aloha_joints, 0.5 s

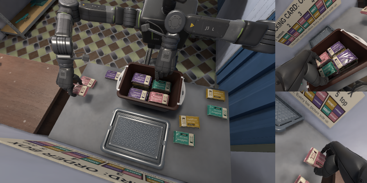R joints 145 65 -117 98 87 -63 32, 601 -361 102, 1 0 -100, 100 3 1, 34, tips 15 12 125, 15 79 125, 6 44 68, -10 40 60, -21 39 54. L joints 143 26 -89 114 97 -92 89, 443 30 172, -13 0 -99, -99 -1 13, 39, tips 15 -10 124, 15 -83 125, 7 -43 73, -10 -41 62, -22 -40 57. Torso joints 102. Base. Camera 782 39 666, -40 -15 -90, -27 96 -4
[2.504, 0.447, -1.545, 1.984, 1.690, -1.605, 1.547, 0.40, 0.015, -0.010, 0.124, 0.015, -0.083, 0.125, 0.007, -0.043, 0.073, -0.010, -0.041, 0.062, -0.022, -0.040, 0.057, 2.530, 1.134, -2.039, 1.714, 1.511, -1.099, 0.566, 0.35, 0.015, 0.012, 0.125, 0.015, 0.079, 0.125, 0.006, 0.044, 0.068, -0.010, 0.040, 0.060, -0.021, 0.039, 0.054, 0.102, 0.000, 0.000, 0.000]

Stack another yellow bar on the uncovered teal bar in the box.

[2.533, 0.860, -1.536, 2.196, 1.698, -1.644, 1.361, 0.40, 0.015, -0.010, 0.124, 0.015, -0.083, 0.125, 0.007, -0.044, 0.074, -0.010, -0.041, 0.066, -0.021, -0.040, 0.059, 2.618, 0.964, -1.961, 1.824, 1.546, -1.244, 0.835, 0.20, 0.017, 0.040, 0.119, 0.018, 0.053, 0.119, 0.006, 0.044, 0.064, -0.010, 0.041, 0.057, -0.021, 0.040, 0.052, 0.101, 0.000, 0.000, 0.000]
